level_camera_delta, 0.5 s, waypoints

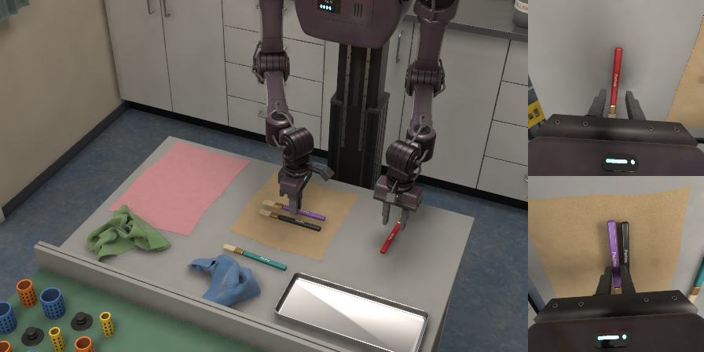R 68 1191 1373, 0 100 0, -41 0 -91, 15. L 318 1185 1304, 0 100 -1, -88 0 48, 35. Base. Camera 2069, -1 62 78, 100 1 0

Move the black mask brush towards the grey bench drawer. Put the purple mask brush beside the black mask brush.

R500500500500500499496 L499502500 B500500500
